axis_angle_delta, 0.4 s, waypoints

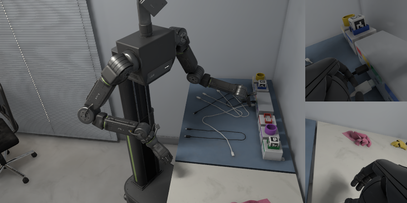R 317 -196 107, 6 33 -94, 98 -17 0, 23, tips 13 22 105, 18 57 105, 3 57 105, -10 57 102, -23 59 92. L 406 543 35, 37 16 -91, 50 -86 5, 6, tips 15 -26 91, 15 -50 92, 5 -38 53, -9 -36 47, -19 -35 43. Base. Camera 981 -896 1152, -59 56 -58, 73 68 -9

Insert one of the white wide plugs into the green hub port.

right position: 0.0 0.0 0.0; thumb: 0.0 0.0 0.0; index: 0.0 0.0 0.0; ring: 0.0 0.0 0.0; little: 0.0 0.0 0.0
left position: 0.5 0.4 0.1; rotation: -0.01 0.03 -1.00 2.0; gripper: 0.0; thumb: 0.1 -0.7 -0.3; index: 0.1 0.6 -0.3; middle: 0.0 0.0 0.0; ring: 0.0 0.0 0.0; little: 0.0 0.0 0.0
base: 0.0 0.0 0.0
